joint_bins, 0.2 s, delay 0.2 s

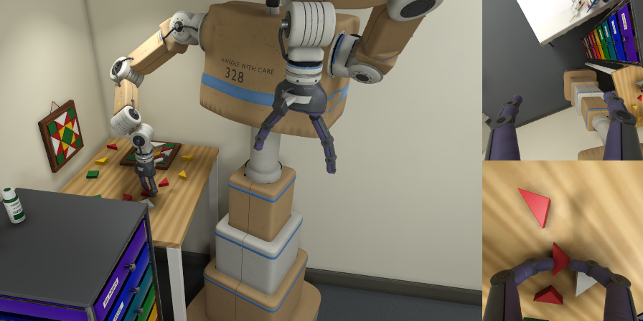R joints 17 56 -59 104 -60 -41 49, 205 -354 12, 0 0 -100, 40 92 0, 21, tips 0 -20 130, 0 18 130. L joints 137 22 -122 85 -84 44 -127, 409 258 480, 0 0 -100, 0 -100 0, 126, tips 0 75 146, 0 -74 147. Torso joints 654. Base. Camera 983 475 840, -74 -42 -53, -51 86 3

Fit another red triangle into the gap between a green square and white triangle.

128 145 133 143 122 137 133 13 128 128 128 128 128 128 128 128 128 128 128 128 128 255 128 128 128 128 128 128 128 128 128 128
